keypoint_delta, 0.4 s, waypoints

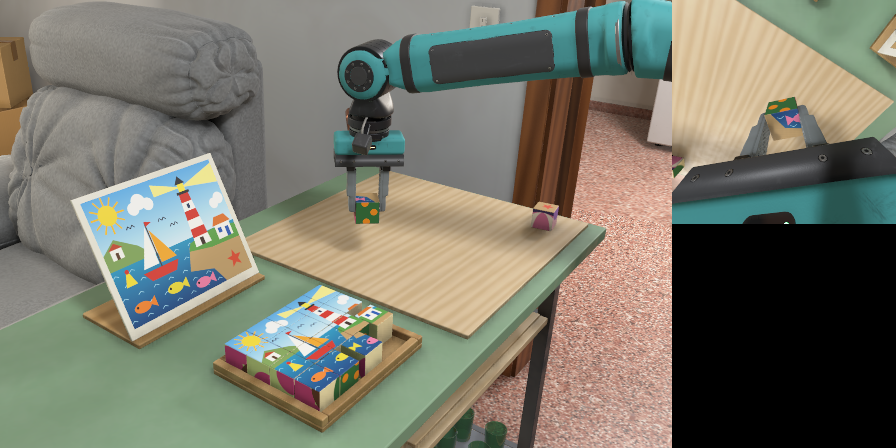R 56 459 1082, 0 100 1, -100 0 -5, 39. Camera 577, 0 42 91, 100 -1 0

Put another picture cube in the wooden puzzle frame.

R518500327487500523517500470
